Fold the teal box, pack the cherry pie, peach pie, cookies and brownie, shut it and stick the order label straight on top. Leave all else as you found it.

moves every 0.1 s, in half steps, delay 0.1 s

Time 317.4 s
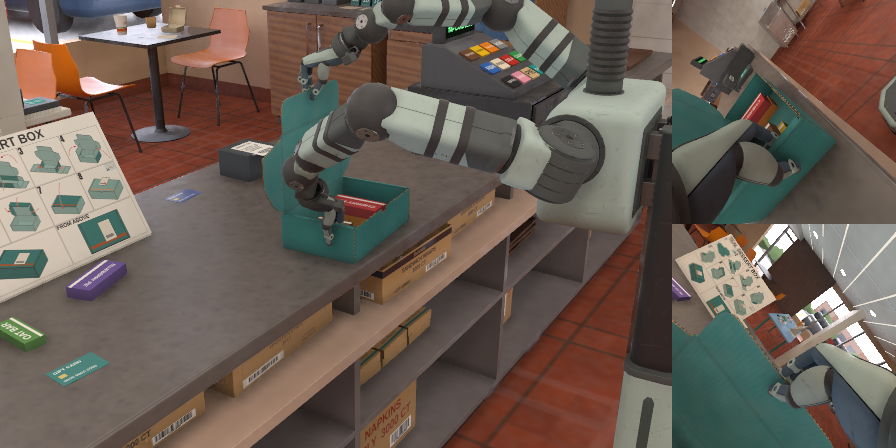C523 R485598665478597510411476538000t513534604i518544606m503544604r489542603e586555663 L496666623500600500450500413003t513468604i517453605m504452605r490452603e515578552

Rt506536476i497474486
R504496502 L502498501
hold
hold
L504498502
hold
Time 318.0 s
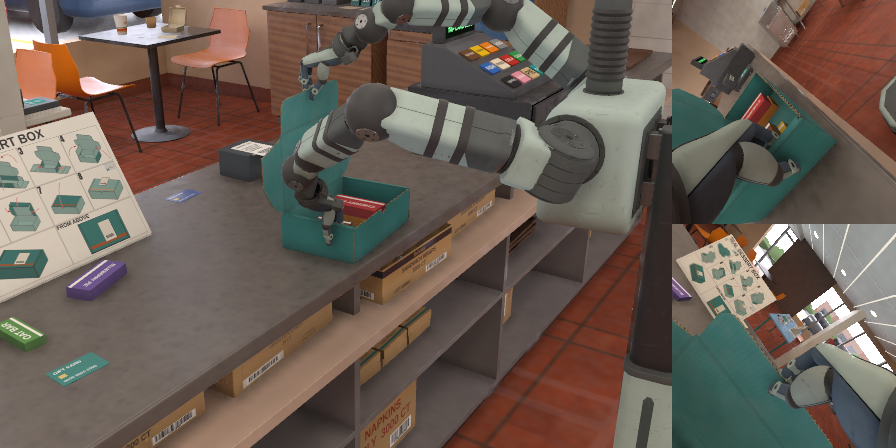C523 R485598665478597509411476538000t513534604i518544606m501543604r489541603e586555663 L496666623500600500451500413003t513468604i518453605m504452605r489452603e515578552

hold
hold
L504502500
L504508500r501509496
L503512499
Rt505537476 L503514499
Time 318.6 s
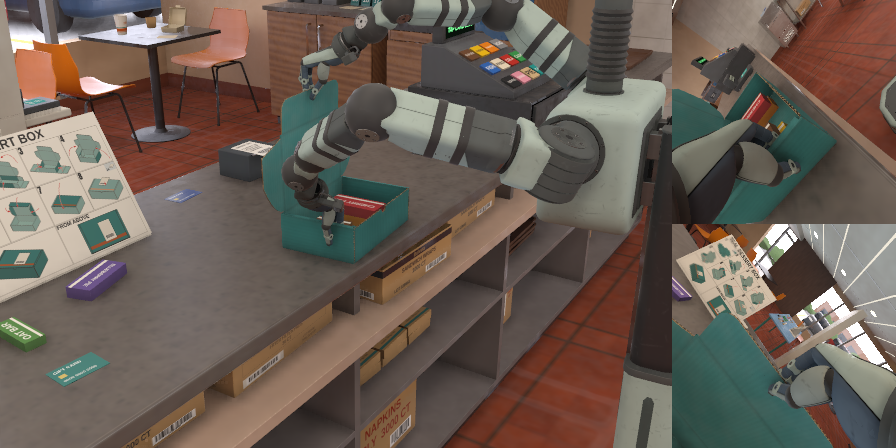C523 R485598665478597509411476538000t513534604i518543606m501543604r489541603e586555663 L496666623499600501450500413003t513468604i518453605m504452605r489453603e515578552

L503512499
hold
hold
hold
R508498501506502516500
R514500497512502529500
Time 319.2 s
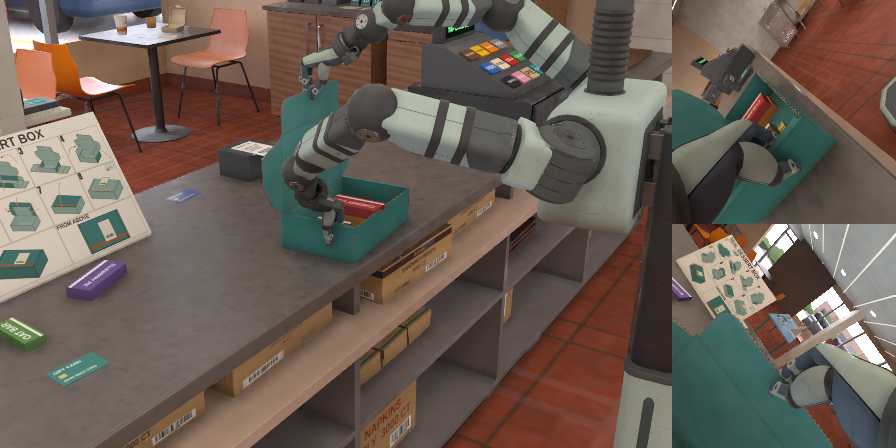C523 R485598665477597510411475538000t513534604i518543606m501543604r489541603e585555663 L496666623499600501450500413003t513469604i518453605m504453605r489453602e515579552

R518502494515500537500
R518504494515500537500
R520508493515500537500
R524510490517502537500 L503512499
R529516488517502537500t504537476i498474485r503491495
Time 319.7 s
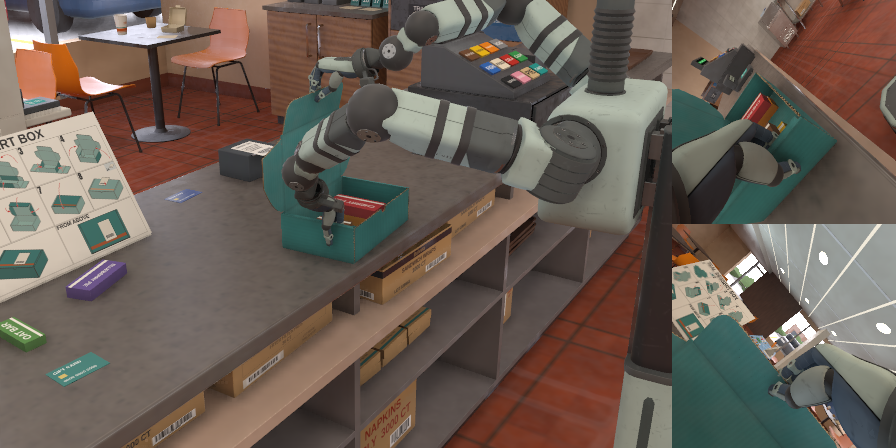C523 R488598663449583522424444533000t513533604i518544606m501543604r489541603e592553671 L496666623499600501450500413003t513469604i518453605m504453605r489453602e515579552

R531524487515500537500e493516510 Li499521489m500510495
R531532487515500537500e483526508
R531538489516500535500e469536502
R525548491516502535500m503491495r500492495e458554502
R523554492516500535500e452576510
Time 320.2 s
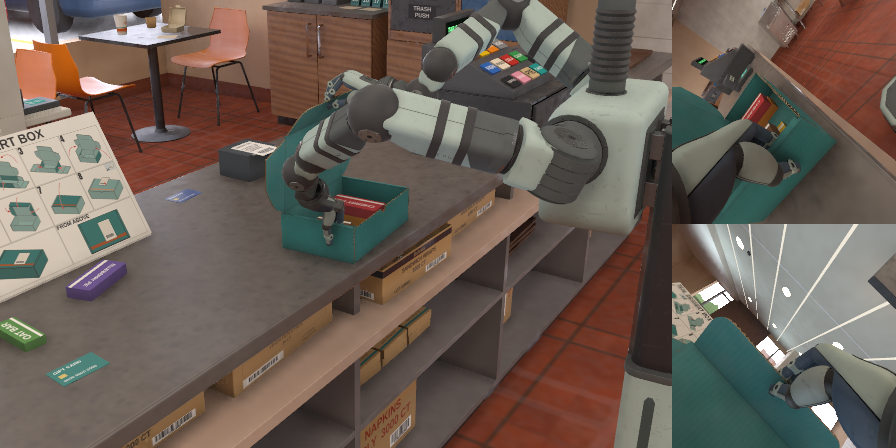C523 R496602659425558532447418523000t512534604i517543606m502543604r491542603e591556673 L496666623499600501450500413003t512469604i517453605m504453605r489453602e515579553

R518560494516500535500
R512560498516500535500t505536477m498494497
R506562500516502533500m497495498
R501558503514502530500 L503514499
R498542506507500518500i498475486m499492497 L503512499
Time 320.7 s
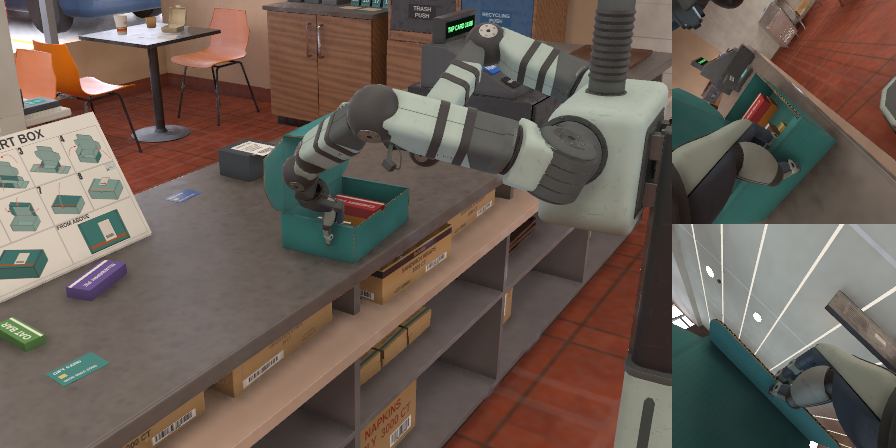C523 R499613657411525539477403510000t512534604i517543606m504544604r489543602e580575674 L496666623499600501450500413003t512469604i517453605m504453605r489453602e515579553

R498526506 Lr502509495
R500518506499500497500m500490495
hold
Rt506537477m502489494 Lr501508496
R500514506t504529484i498480490m503490494r501493497
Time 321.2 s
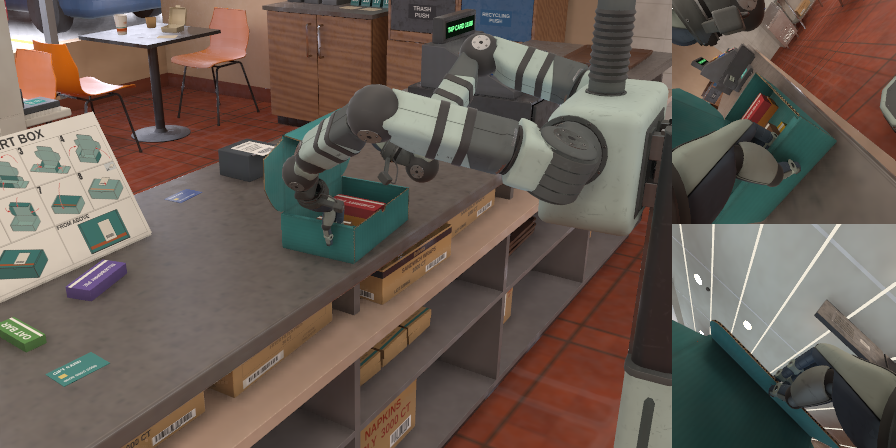C523 R498615657409516539485401506000t512533604i518543606m501545605r489543602e577580672 L496666623499600501450500413003t512468604i517453605m504453605r490453602e515579553

R500504504493500486500t501511496i499493497m502497498r501498499
R504492502490500478500t499500500i500501500m499500500r500501500
R506484502489500476500t499500500m499501500
R504482502489500476500
R500480504489500476500t500500499m500501500r500501500
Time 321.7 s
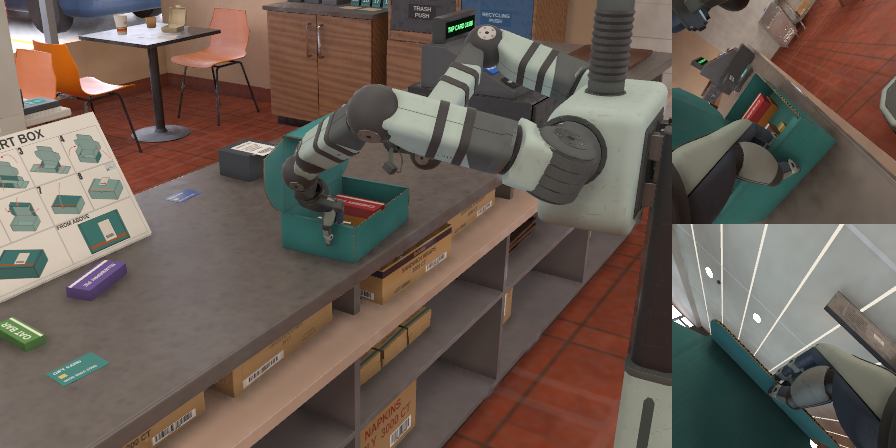C523 R499612657412529538473404511002t511532605i518546606m501546605r489545602e580576675 L496666623499600501450500413003t513469604i517453605m504453605r490453602e515579552

R498480504489500476500t500499499i500500499m500502500r500501500
R497480503489500476500t500495499i500505499m500506500r500506500
R497480503489500476500t501497500i500504499m500502500r500504500
R496480505489500476500t501496500i499507498m501504500r500505500
R496482505489500476500m502502500r500503500
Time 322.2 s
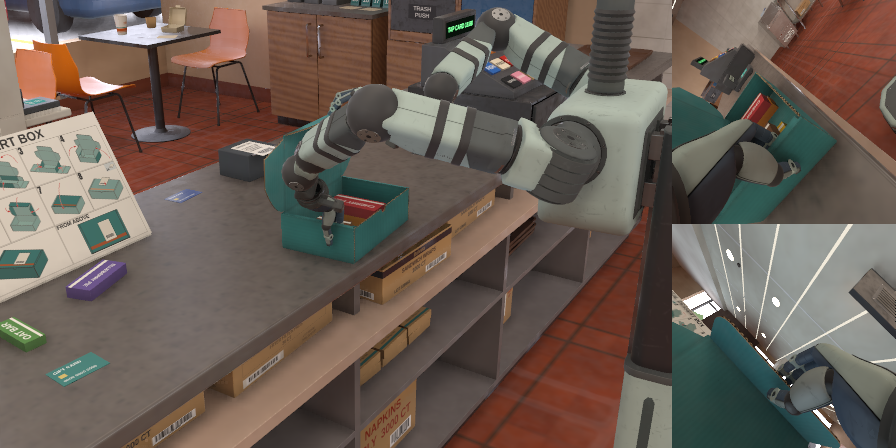C523 R498608657421551534453414520009t512528604i518551605m501550605r489549602e586568678 L496666623499600501450500413003t513469604i517453605m504453605r490453602e515579552

R496482505490500476500t501495501i499507499m501505500r500506500
R500480504490500476500t500496501i500502501r500504500
R532468502490500476500t500494500i501504501m501506500r501506500
R565462506488498477500t500492500i501505501m501508500r501507500
R578472526477492482500t500491500i501508500m501509500r500509500
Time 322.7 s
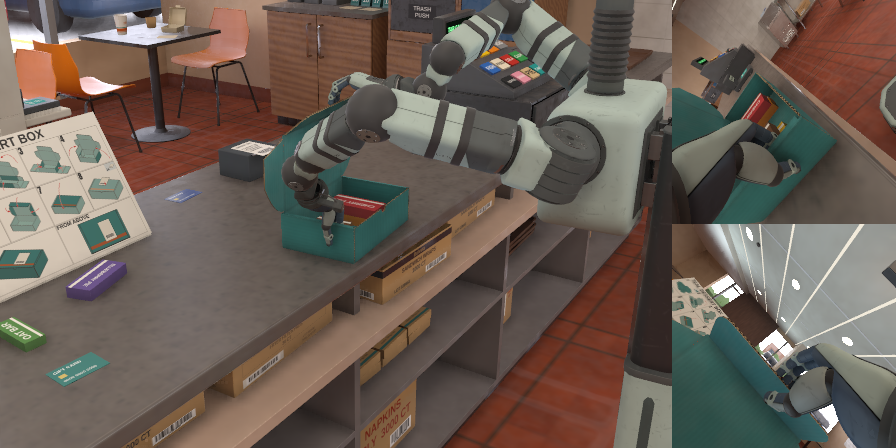C523 R502602658434570528436428527022t512523604i517557605m503557605r489556602e593559678 L496666623499600501450500413003t513468604i517453605m504453605r490453602e515579552

R571492552464486487500i500506500m500506500r500507500
R561508571455480489500m500503500
R553514579451476492500
R550516582450474496500 L503514499
R550518582450474496500
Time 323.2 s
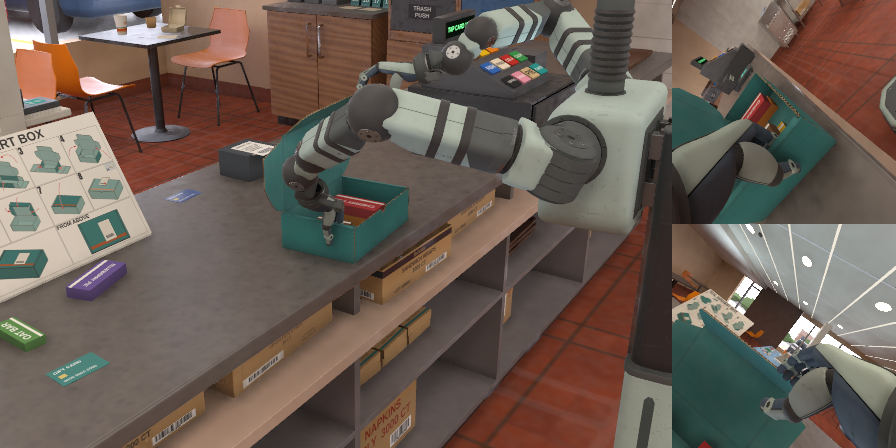C523 R519602672441580491424448538037t512515605i518564605m503564605r490565602e622565700 L496666623499600501450500413003t513469604i517453605m504453605r490453602e515579552

R546522582450476496500 L503512499
R537528583447480497500
R519540584446492499500
R502552583444502498500
R492560581444508498500
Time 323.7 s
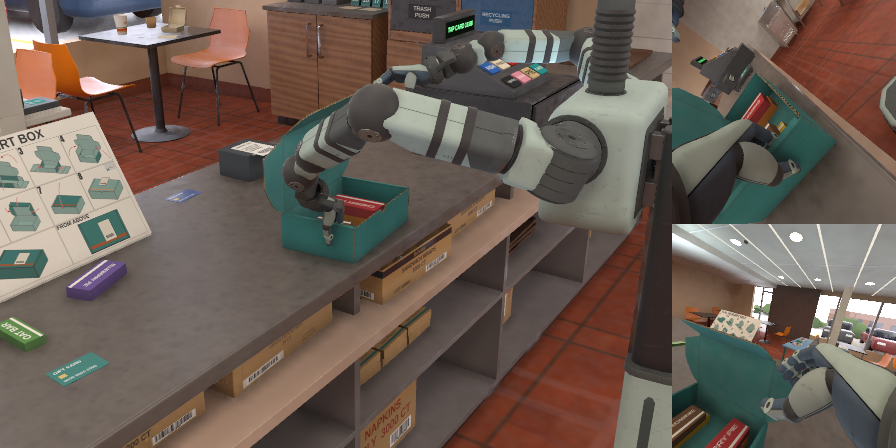C523 R527609692447566447417469545037t512515605i518564605m503564605r490565602e645584709 L496666623499600501451500413003t513469604i517453605m504453605r490453602e515579552

R491560583444510498500
R492560581444510498500e478544506
R485558576449510498500e465546505
R454546557466506499500
R427532534485502500500
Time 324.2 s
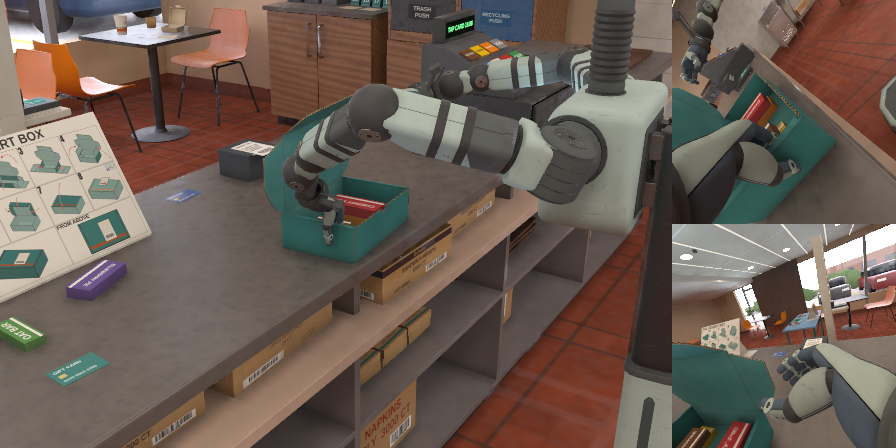C523 R524623712443537426420497560037t512515605i518564605m503564605r490565602e641595711 L496666623499600500451500413003t513469604i517453605m504453605r490453602e515579552

R441516512
R477506503
hold
L503510499
hold
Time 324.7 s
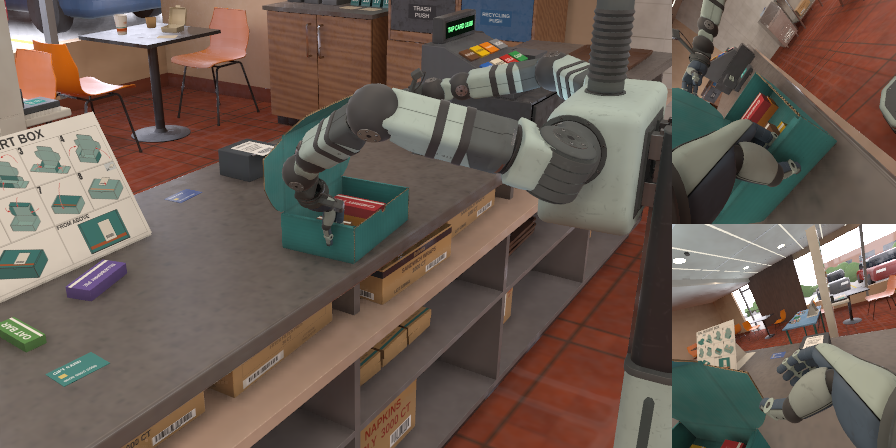C523 R514626715443534425420499560037t512515605i518564605m503564605r490565602e628598710 L496666623499600500450500413003t513469604i517453605m504453605r490453602e515579552

hold
R499500497 L503512499
R496502498
hold
R498500499
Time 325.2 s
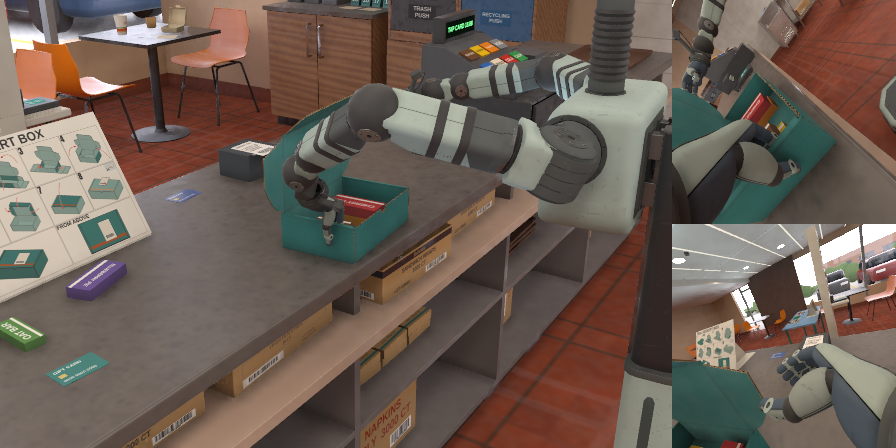C523 R514626715443534425420499560037t512515605i518564605m503564605r490565602e628598710 L496666623499600501450500413003t513469604i517453605m504453605r490453602e515579552

hold
hold
R491500485t500504500i500498500m500497500r500497500
R484500471t500506500i500496500m500495500r500495500
R479500463t500506500i500496500r500495500
R479500463t500505500i500496500m500495500r500495500
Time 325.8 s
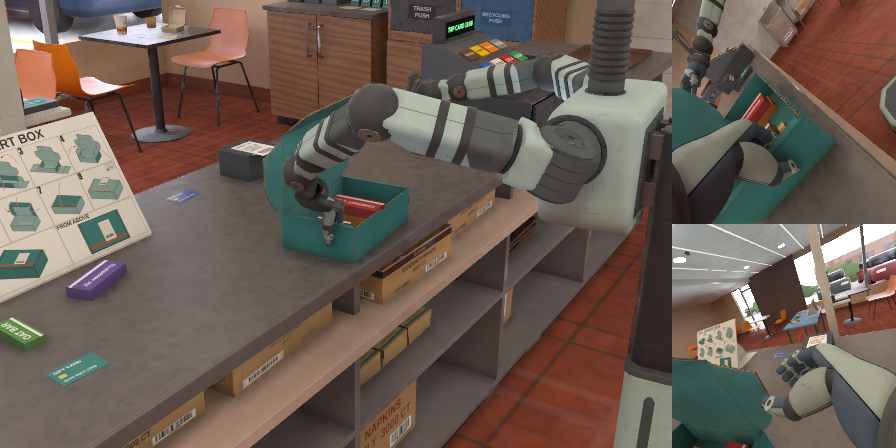C523 R512626711443534425420499560030t512519605i518561605m503561605r490561602e627598710 L496666623499600500450500413003t513469604i517453605m504453605r490453602e515579552

R479500463i500496500
R482500466t500504499i500498500m500499500 Li499520490m499509496r501507497
R490498478t500501500m500499500
hold
R500500500t500504499i500498500m500498500 Li498519491m501507497
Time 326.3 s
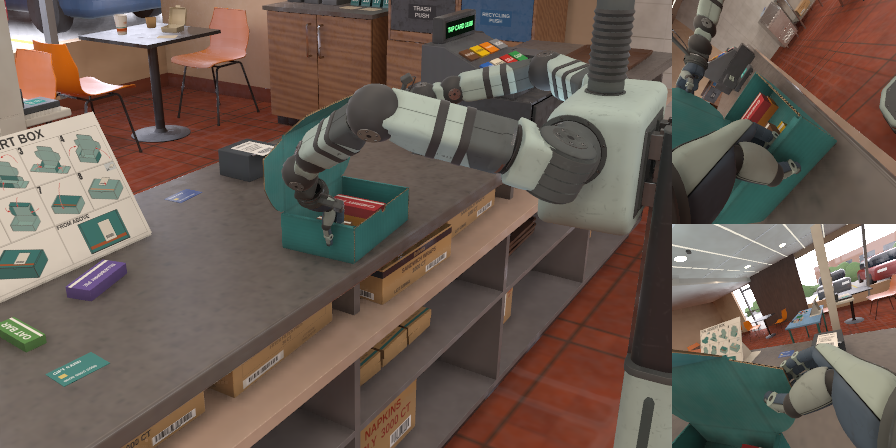C523 R507626703443534425420499560022t513523604i518558605m503557605r490557602e624597709 L496666623499600501450500413003t513469604i518453605m502453605r490453602e515579552

R500500500498500499500t500501500i500499500r500498500
R500500500t500504500i500496500m500495500r500495500
Ri500496500m500495500r500495500
Rt500503500i500496500m500495500r500495500
Rt500504500i500496500m500495500r500494500
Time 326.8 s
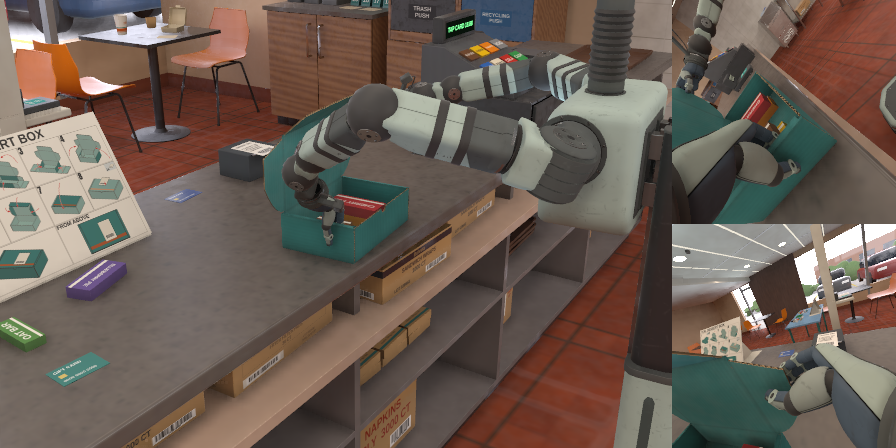C523 R507626703443534425420499560014t513527604i518554605m503552605r490553602e624597709 L496666623499600501450500413003t513469604i518453605m503452605r490452602e515579552

Rt500504500i500496500m500495500r500495500
Rt500504500i500496500m500495500r500494500
Rt500504500i500495500m500495500r500494500
Rt500504500i500495500m500495500r500495500
Rt500499500i500495500m500496500r500499499
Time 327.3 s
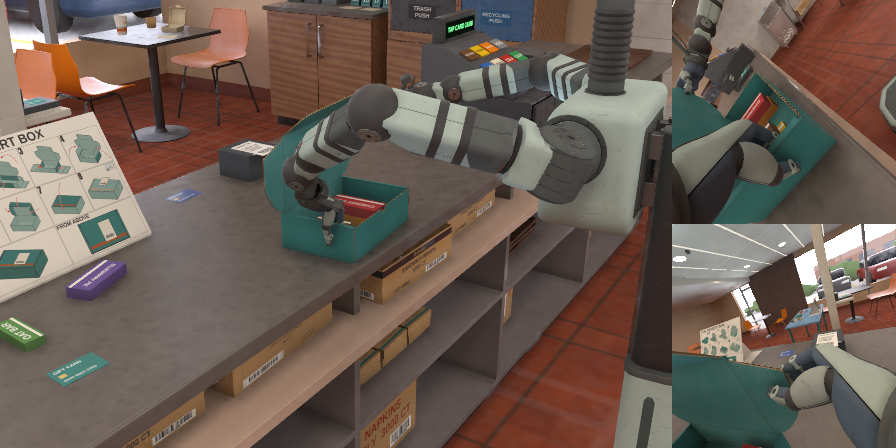C523 R507626704443534425420499560003t513531605i518548605m503545606r489546603e624597709 L496666623499600501450500413003t513469604i518453605m503452605r490452602e515579552

Ri500495500m500499500
Rt500505498i500499499m500498499r500498499
Rt501511497i500498498m500498498r500499500 Li498520490m501508496
Rt501514496i500497498m500497498r500498499
Ri500496498m501496498r501497499
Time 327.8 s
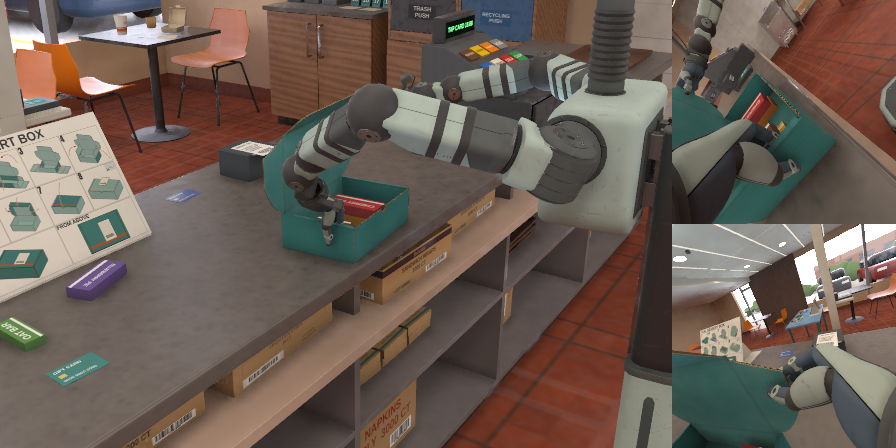C523 R507626703443534425420499560000t513532604i518544605m503544606r489545603e624597709 L496666623499600501450500413003t513469604i518453605m503452605r490452602e515579552

Rt501511496
Ri499495498
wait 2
R507500494500522500500
R514500488500544500500
R523500482500552500500
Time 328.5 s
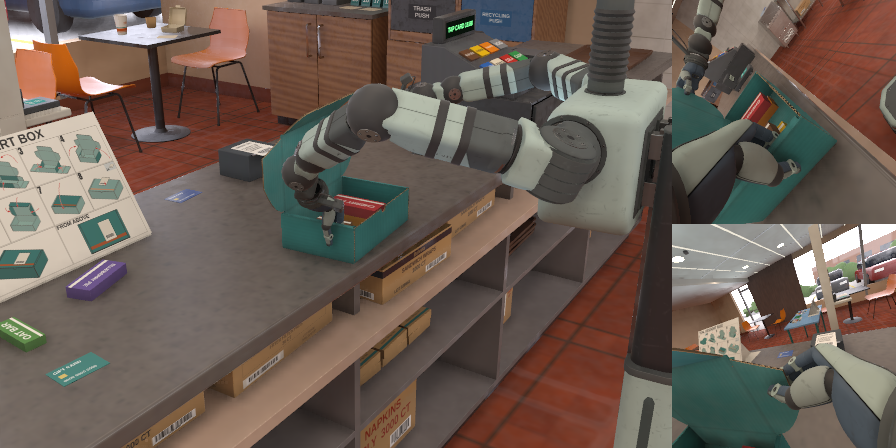C523 R507626703439534428424499565000t513533604i517544604m504544606r490545603e625597709 L496666623499600500451500413003t513469604i519453605m503453605r490453602e515579552

R524500475500552500500
R524500464499554497500i500497499r500495498
R524500454498550499500t501508497m500496498r500496498e487506501
R516498442500532500500t501503499i500499499m500498499r500498499
R505498437500514500500t500499500i500500499m500500499r501500500
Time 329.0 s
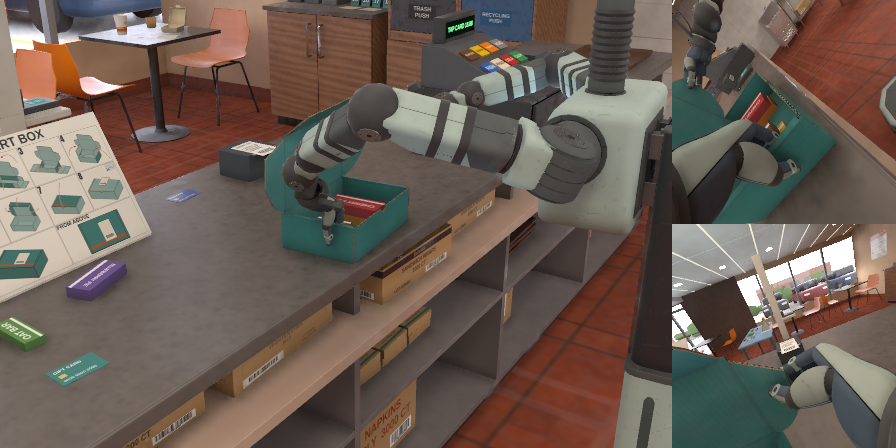C523 R513626698413534464462500592000t512533604i517544605m504545606r489546603e631597710 L496666623499600500451500413003t513469604i519453605m503453605r490453602e515579552

R491494440500504500500t500499500i500500499m500501500r500502501
R483492447i500499500r500502501
R479490452t499500500i500499500r500502500
R482492455t500500499i500499499m500500499r500503500
R484496461t500497499i500502499m501504498r500507499
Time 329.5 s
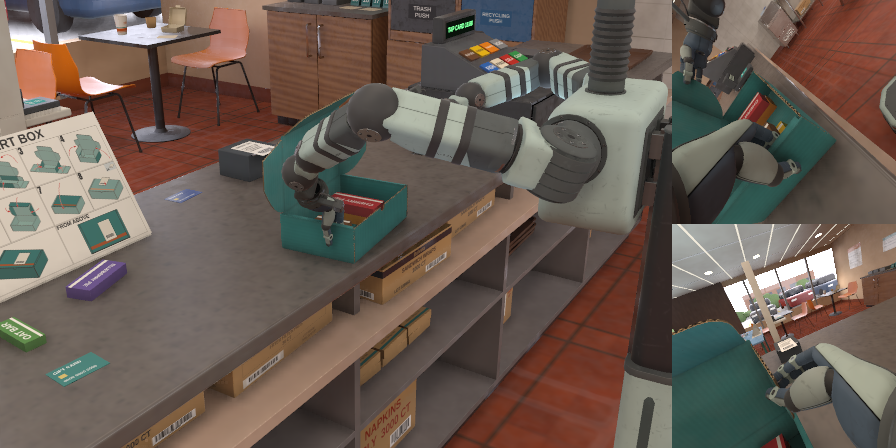C523 R512625686410534471469499595009t513528605i518550606m504549607r490547603e623596709 L496666623499600500451500413003t513469604i519453605m503453604r490453602e515579552

R487500469t500502499i500497499m500500498r500503500
R489502476t499500499i499498498m500503498r500505500
R493502480i499497498r500503500
R503502484t499497499i500499498m500506500r500506499
R513500490t500498500i500500499m500502501r500502499
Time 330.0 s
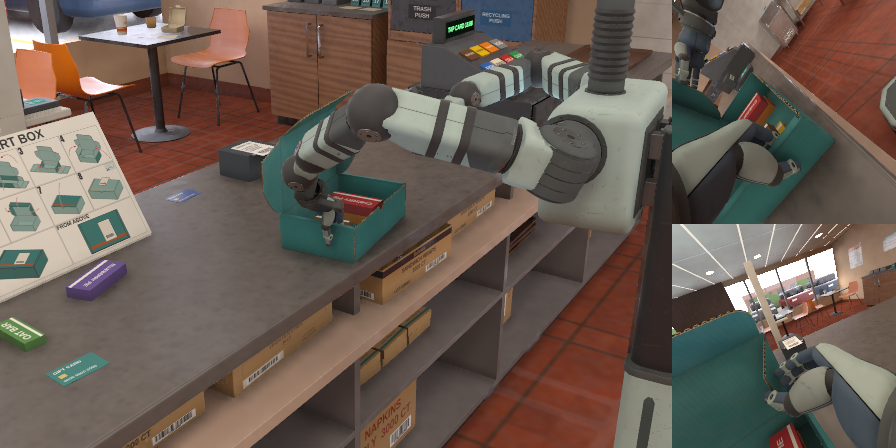C523 R510624679410534471469499595017t512525604i517555605m504553605r490553603e618595708 L496666623499600501451500413003t513469604i519453605m503453604r490453601e515579552

R519500497t500495500i501504499m500504500r500504500
R521500502i500503499
R527500514500494500500t501494500i501507500m500506500r500506500
R533500525500488500500t501497500i500504500m500503500r500503500
R539500542500482500500t500495500i500507500m500505500r500505500
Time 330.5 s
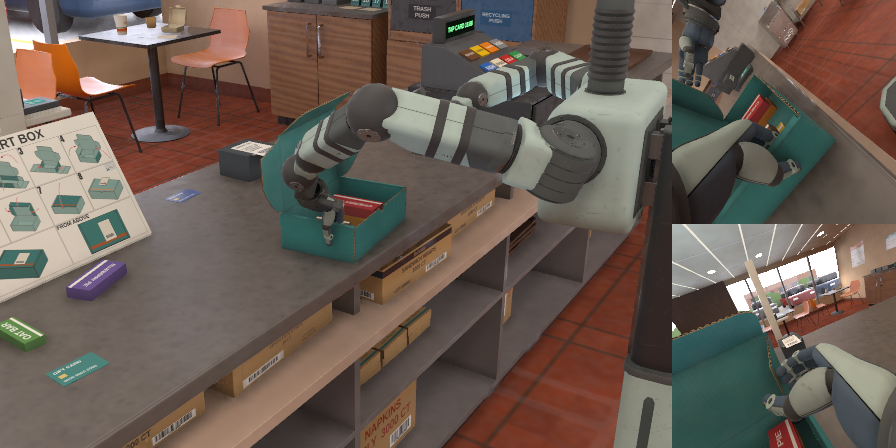C523 R514625679411534469467500594028t512519604i517560604m504559605r490559602e623595709 L496666623499600501451500413003t513469604i519453605m503453604r490453602e515579553

R539500558500474500500t500493500i500509500m500507500r500507500
R532500579500464500500t500491500i500510500m500509500r500509500
R518500592500454500500t500494500i500504501
R489498597500450500500i500500501
R464498591500452500500e452506501
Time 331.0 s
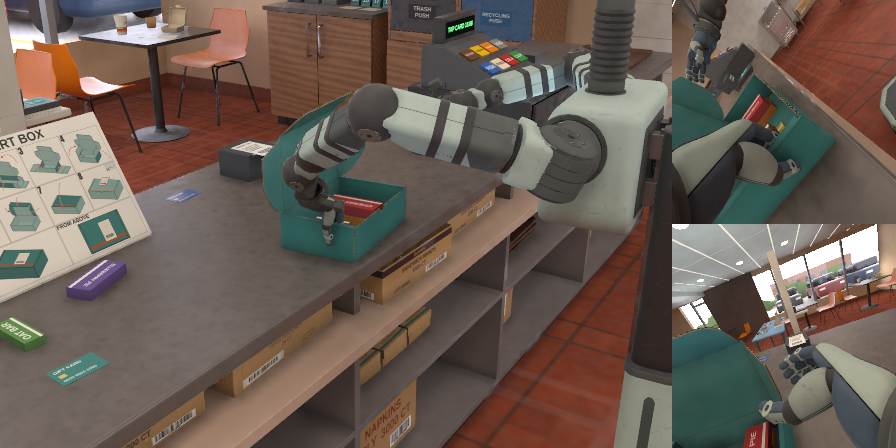C523 R523625695423534447443499582048t513510604i518572604m504569605r490569602e643596711 L496666623499600501451500413003t513469604i519453605m503453604r490453602e515579553

R467498558500466500500
R486500522i500499500
hold
hold
hold
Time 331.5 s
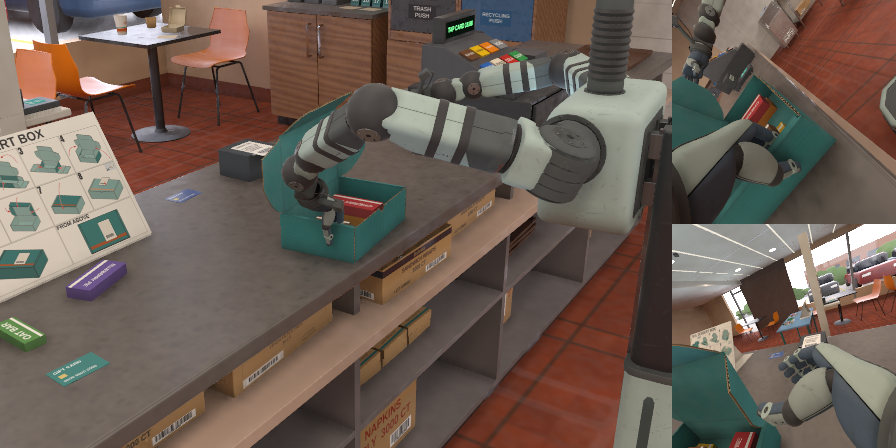C523 R518624708438534430425499566048t512509604i518570605m504570605r490570602e636597711 L496666623499600501451500413003t513469604i519453605m503453604r490453602e515579552

hold
R473504512498494499500
R448508526498488499500t500499500i500501500m500501500r500501500
R434510533499486497500
R439508531499488497500t500498500
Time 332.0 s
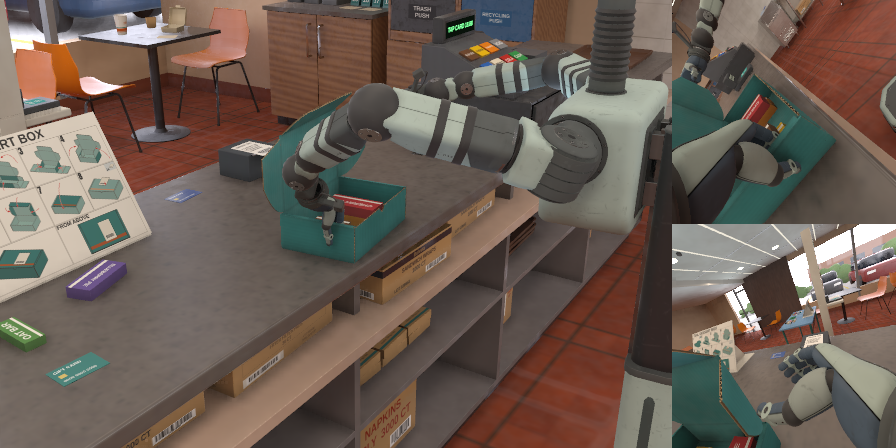C523 R513625711441534427422500563048t512509604i518570605m504570605r489570602e629597710 L496666623499600500451500413003t513469604i518453605m503453604r490453602e515579553

R454506507501492498500i500502500m500502500r500502500
R467502480500496500500i500501500
R476500464
R483498458
R498498458
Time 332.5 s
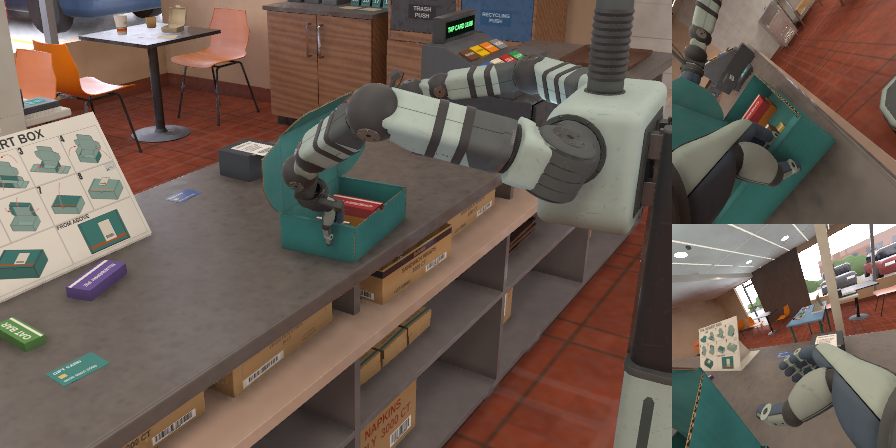C523 R501627710446534423418501557052t512507604i518572605m504572605r489572602e615599706 L496666623499600501451500413003t513469604i519453605m503453604r490453602e515579552

R513500458
R515500459500496500500
R508498456500490500500 Lt504462475r500506497
R497500455500488500500
R488500451500486500500t501501500i500498500m500498500r500498500
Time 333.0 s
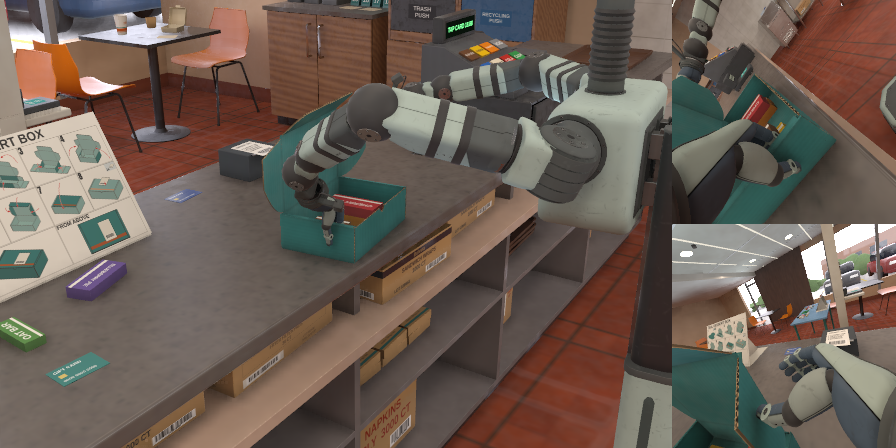C523 R503626699448534421417501555052t512507604i518572605m504572605r489572602e618597707 L496666623499600500451500413003t513469604i519453605m503453604r490453602e515579552

R480500455500486500500t501504500m500499500
R475500457500488500500t501509500i500495500m500498500
R472500458500492500500t501500500i500499500 L503512497
R474500459t501501500i500499500r500498500
R482498471i500496500m500496500r500495500
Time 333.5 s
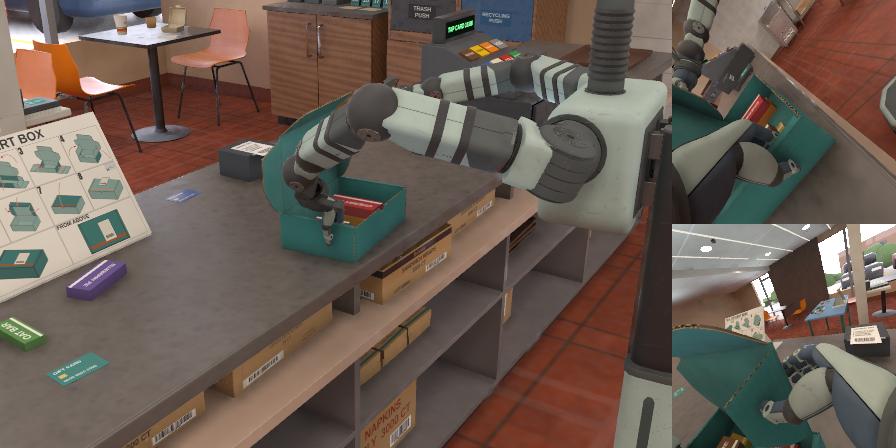C523 R498626688457534416411501546044t511513604i518568605m504571605r489571602e611597705 L496666623499600500451500413003t513469604i518453605m503453604r490453601e515579552

Rt501500500i500495500m500495500
R497496497i500495500r500495500
R497496497i500495500m500495500r500495500
R497494497i500495500m500495500r500495500
R496496498i500495500m500495500r500495500
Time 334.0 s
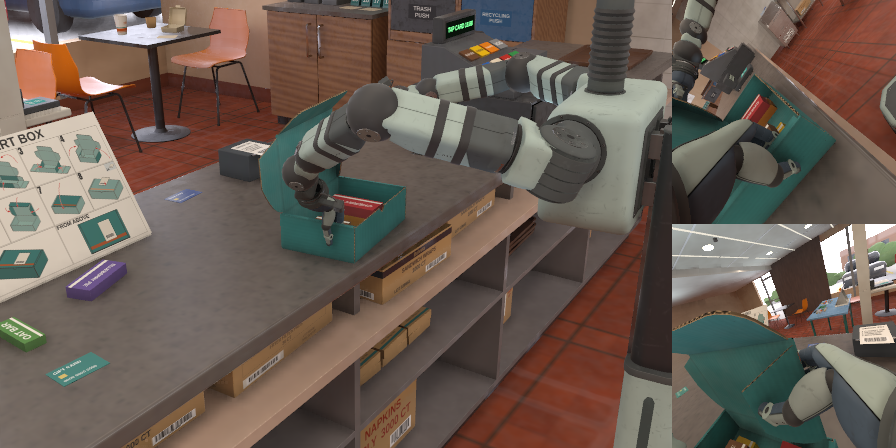C523 R495626684458534416411501545042t511510604i518563605m504565605r490564602e609597704 L496666623499600501451500413003t513469604i518453605m503453604r490453601e515579552

R496496498i500495500m500495500r500495500
R497496497i500495500m500495500r500495500
R497494497i501500500m500495500r500494500
R497494497i500501500m500495500r500494500
R497494497m500495500r500494500
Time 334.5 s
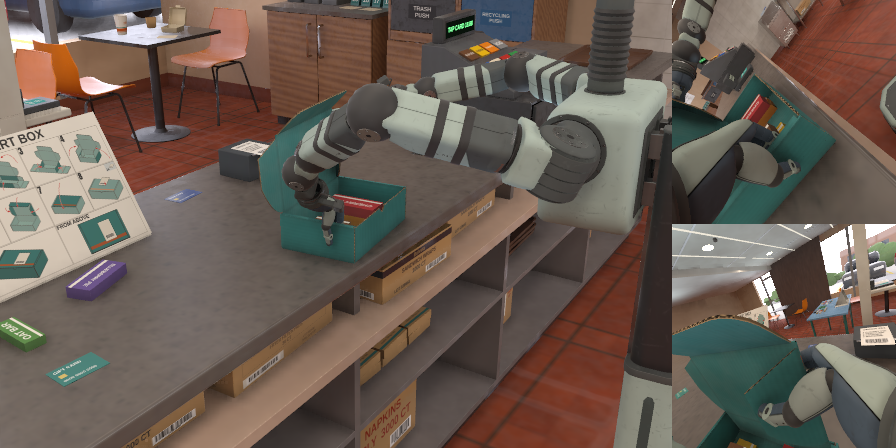C523 R495625684458534416411501546036t511509604i518557606m504557605r490557602e608597704 L496666623499600501451500413003t513469604i518453605m503453604r490453601e515579552

R497496497t502507500i500497499m500499499r500498499
R497500497t503519498i500490498m500498499r500497499
R498504499t503529495i499485496m500496498r500496499
R498508504t503528493i499486495m500493497r501495498
R500512506t502522493i499486495m500493498r501496499
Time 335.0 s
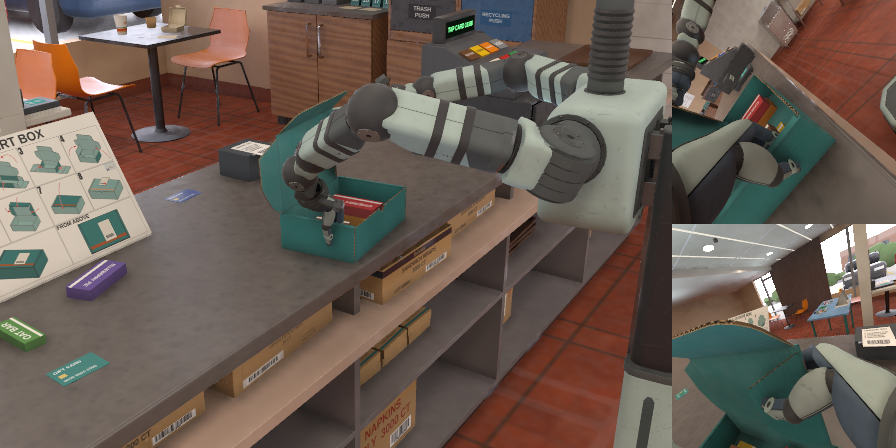C523 R494625684458534416411501545019t513521603i518552604m504553604r489552602e607597703 L496666623499600501451500413003t513468604i518453605m503453604r490453601e515579552

Rt500513496i500485495m500492499
Ri500484494m500493499r500499500 Lt505462476i498521489m501509496r501506497
Rt499513495i499483494m500492498
Rt499517493m500492498r500499500 L503514497
Rt498520492
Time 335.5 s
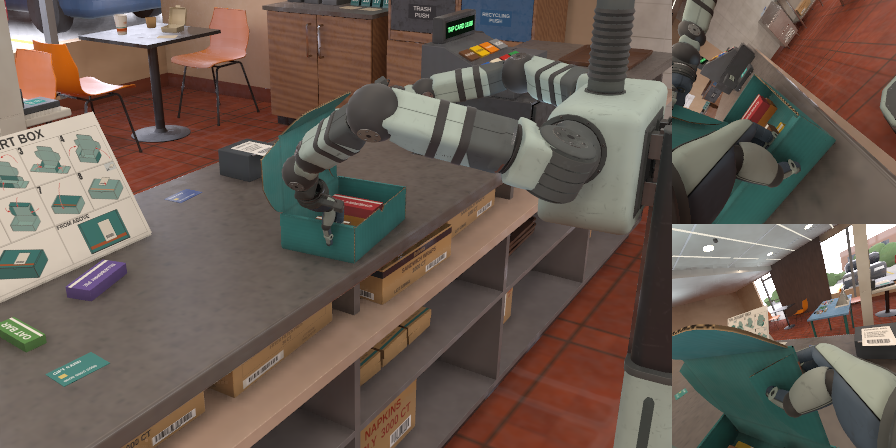C523 R493626684457534416411501545004t515528603i522544603m504545603r490548601e607597703 L496666623499600501451500413003t513468604i517453605m503453605r490453601e515579552

Ri497484493m500493498
Rt499521492m501492497r500499500
hold
hold
Rt500526488i498481490m500490495r500498500
R502510501t501532483i498478488m500488494r500497499
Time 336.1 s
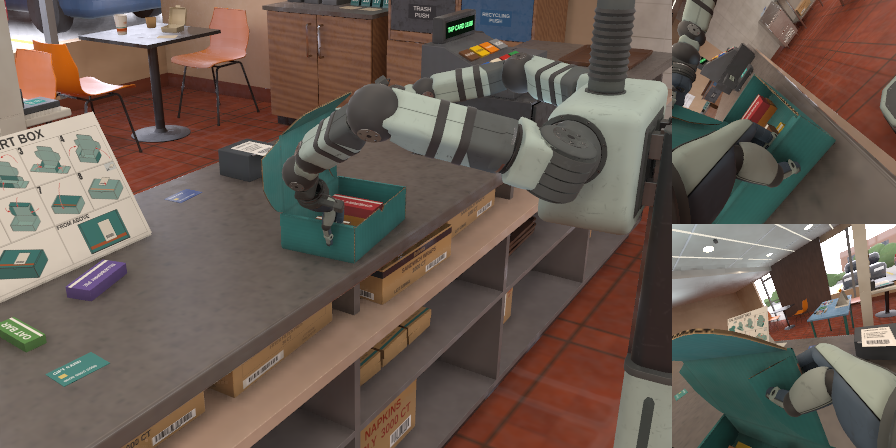C523 R493625684457534416411501546003t514528603i518544605m504544605r490547601e607597703 L496666623499600501451500413003t512468604i517453605m503452605r490453601e515579552

R502512501t501533482i498477487m501488493
R502514501t502534481i498476486m502486492r500497499
hold
R503516499
Li499522489r500505498
hold
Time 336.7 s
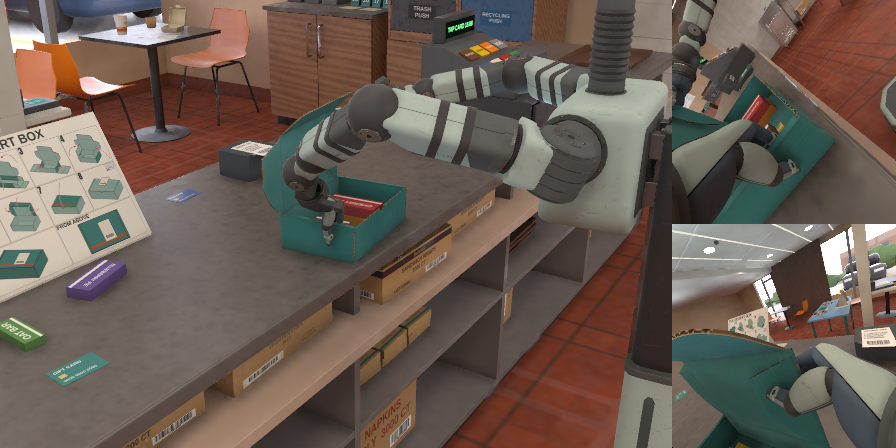C523 R493625684457533416411500546002t513528603i517543605m502543604r490544601e607597703 L496666623499600501451500413003t512468604i517453605m503452605r490453601e515579552

R500518500t501535481i498476487m502486492
hold
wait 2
L500504500t502479491i499512495m500505498r501503499
L503508499498498499500t500501500i500501500m500501500r500501500
Rt500535481i498476486m501486491r500499500 L503508499498496499500i500499500m500499500r500499500
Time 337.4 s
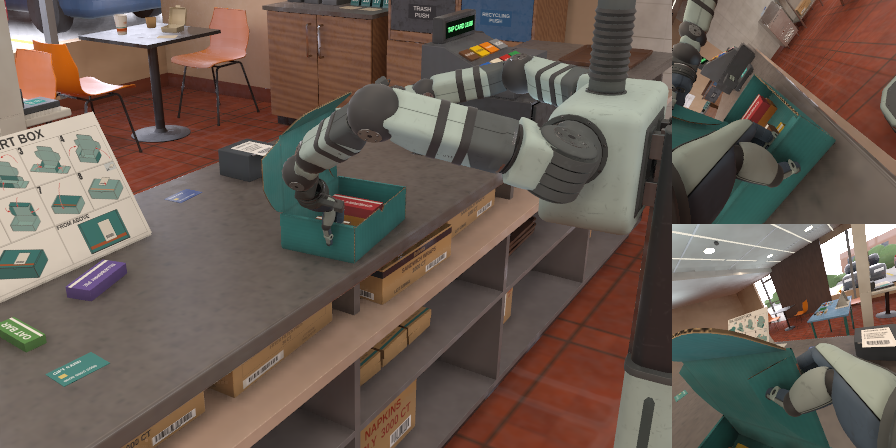C523 R493625685457533416411500546002t513528604i518543605m503543605r490544601e606598703 L496666623499600501451500413004t513469604i518453605m503452605r489452602e515579553

R503516497 L502506496499496497500t500499500i500499500m501500500r499500500
L500502496499496497500m500499500r500499500
L499494497t500499500m500499500r500499500
L501474498500498500500t500503499i500496500m500495500r500495500
Rt499535481m501485491r500498500 L501452498500498500500t500502499i500498500m500497500r500497500
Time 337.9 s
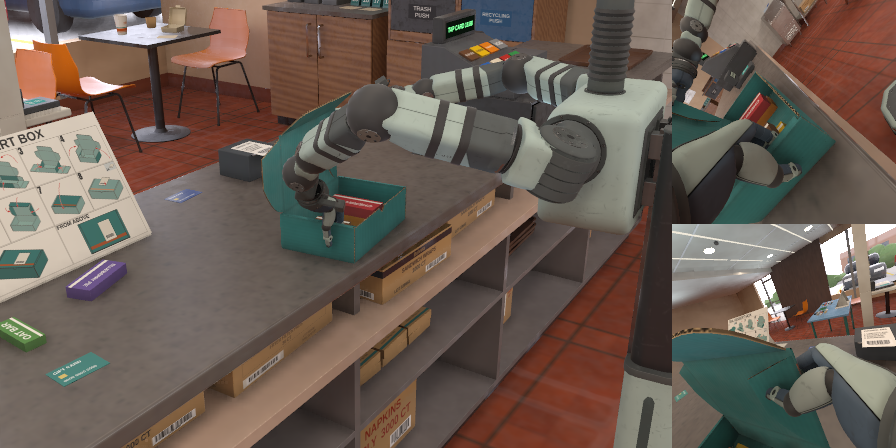C523 R493625685457533416411500546002t513528604i517543605m504543605r490544601e607597703 L496666623500600500453500412008t512471605i518451606m503450605r489451602e515579552

L501432498t500505499i500495499m500495500r500495500
L499426497499498497500t500502500i500498500m500498500r501498500
L491436492503488488500t500504500i500495500m500495500r501495500
Rt498535481m501485490r501497499 L479452487508474475500i500497500m500497500
L472468479510464465500t500505500i500495500m500494500r500494500
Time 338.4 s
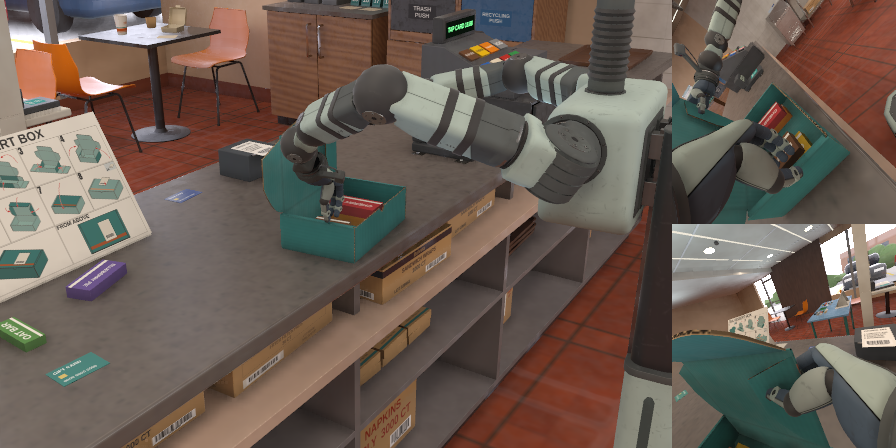C523 R493625684457533416411500546002t513528604i517542605m504543605r490544602e607597703 L496650622503600500457502410017t512475604i518446605m503445605r489445602e517571548

L469476476512460462500t500502500i500498500m500498500r500498500
L467478475513458460500t501505500i500496500m500495500r500495500
L468480473513456460500t501502500i500498500m500498500r500498500
L470480474513456460500t500505500i500495500m500495500r500495500
L472480475513456460500t500502500i500498500m500498500r500498500
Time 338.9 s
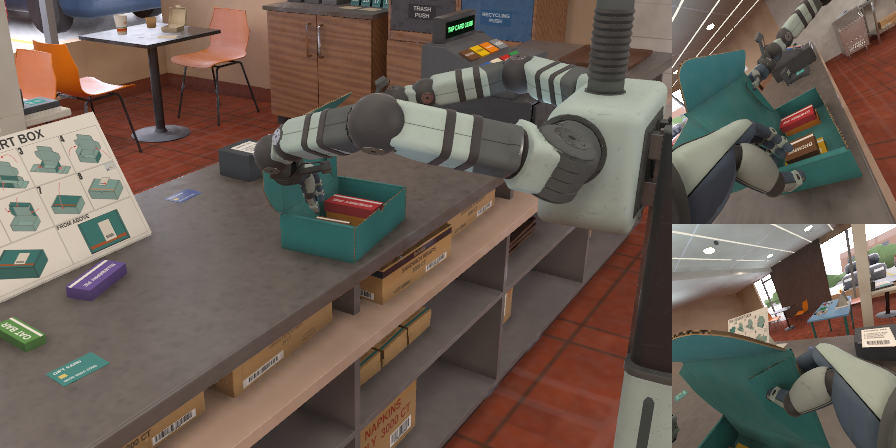C523 R493625685457533416411500546002t513527604i517542605m504543604r490543601e607597703 L488643617533593517496520402028t513480604i518441605m503439605r490439602e515580534

Rt498535481i498477486m501484489r500498499 L472480475513458460500t500505500i500495500m500495500r500495500
L472480475513458460500t500502500i500498500m500498500r500498500
L472480475513458460500t500505501i500496500m500497500r500497500
L472480475513458460500t500502501i500499500m500499500r500499500
L472480475513456460500t500503500i500497500m500499500r500498500
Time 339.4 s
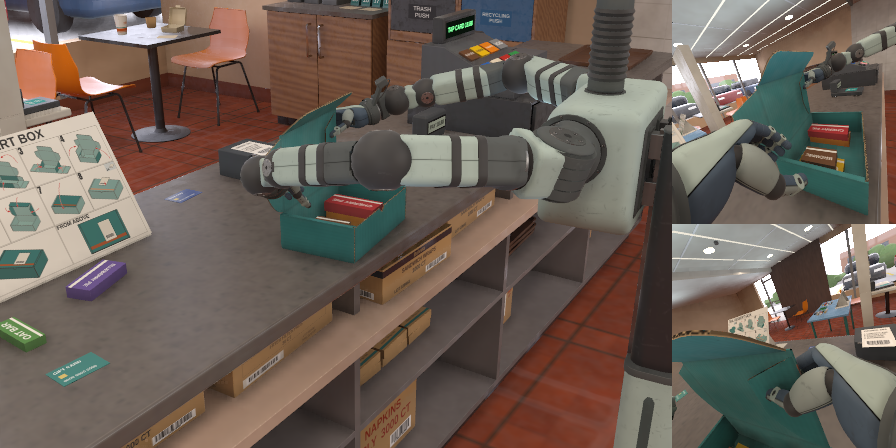C523 R493625684457533416411500546002t512527604i518542605m504542604r490543601e607597703 L481637612552573544541523412037t512485604i518436605m503434605r490434602e516589521

L473480476513456460500i500499500r500499500
Rt497535482i498478487 L475480476513456460500t500502500i500498500m500499500r500498500
L475480476513458460500t500499500i500501500m500501500r500501500
L475482476513458460500
L471482486511458463500
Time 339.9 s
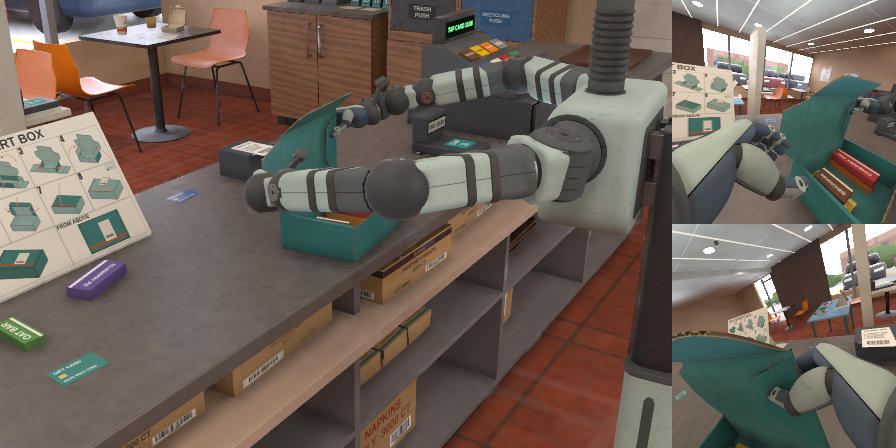C523 R493625684457533416411500546002t512527604i517542605m504542604r490543601e607597703 L474631606551547572578509438042t512488604i518433605m503433605r489432602e521595509

L452488521508464477500r500504500e491514511
L436496558503472493500t500495500i500503500m500501500r500506500
L444502572500480500500t500499500i500502500r500501500
L465500568499486502500t500496500i500505500m500505500r500502500
L494500554500492500500t500496500i500505500m500505500r500504500
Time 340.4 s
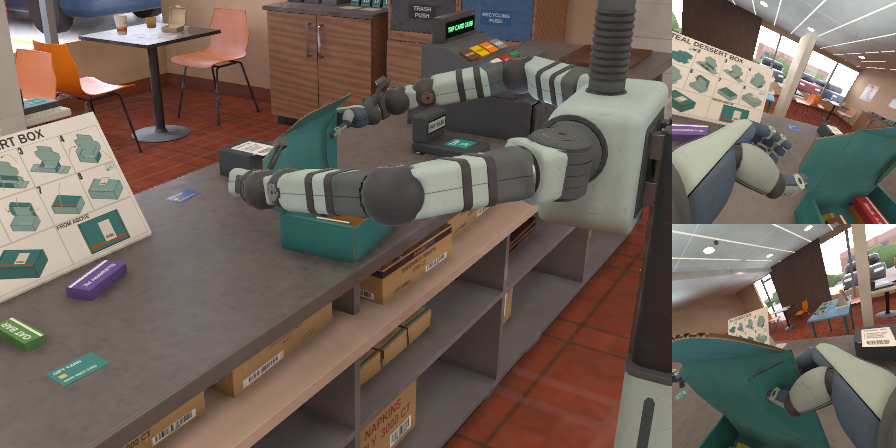C523 R493625684457533416411500546002t512527604i517542605m504542604r490543601e607597703 L461628614535535587593498463036t513484604i518436605m503435605r490438602e518598514

L514498545i500505500m500505500
Rt498536480m501484488 L522498540t500496500i500504500m500505500r500505500
R503514499 L523500538t500499500i500502500m500501500r500504500
L515500526t500494499i500504499m500502500r500505500
R503516499 Lt500498500i500503500m500502500r500502500
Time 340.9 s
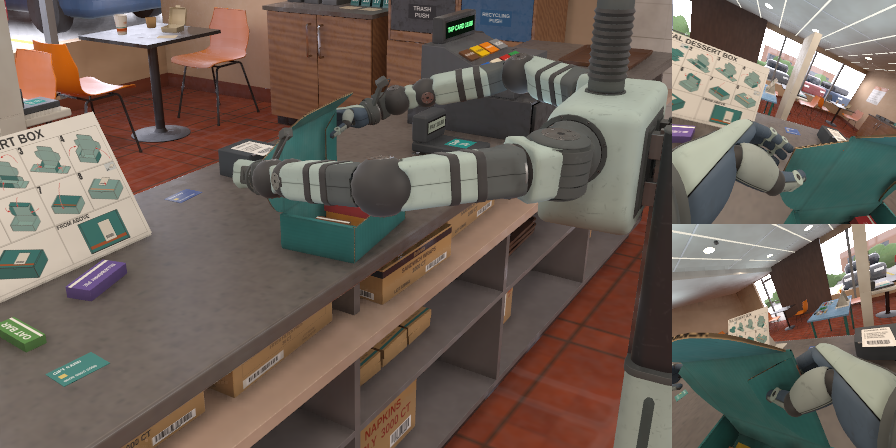C523 R493625684457533416411500546002t511527604i517541605m504542604r490543601e607597703 L463628626532534588594497467025t513480605i518443605m503442605r490443602e516598521

R503516499 Lt500496500i500505500m500505500r500504500
Lt500497500m500505500r500505500
Lt500496500i500505500m500505500
Lt500496500i500505500m500505500r500505500
Lt500496500i500505500m500505500r500505500
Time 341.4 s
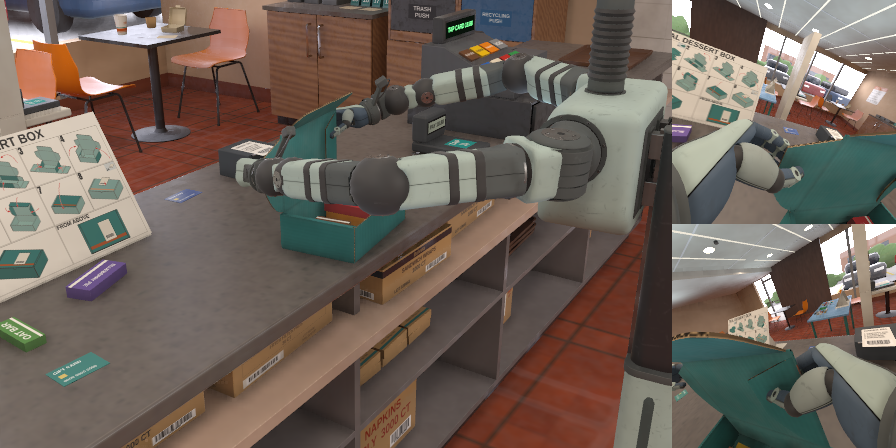C523 R493625684457533416411500546002t511527604i517541605m504542604r490543601e607597703 L463628627532535588594498467015t513475604i518448605m503447605r490449602e515598521

Lt500496500i500505500m500505500r500505500
Lt500496500i500505500m500505500r500505500
Lt500496500i500506500m500505500r500504500
Lt500499500m500505500r500501500
Lt500497499i499502499m500500499r500502499
